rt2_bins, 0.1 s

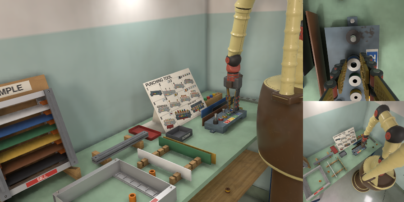R 507 -52 896, -1 0 -100, -94 -35 1, 26. Base. Camera -640 997 1483, 86 -40 -33, -44 -89 -7

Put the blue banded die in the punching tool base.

0 128 128 126 128 128 128 255 128 128 128
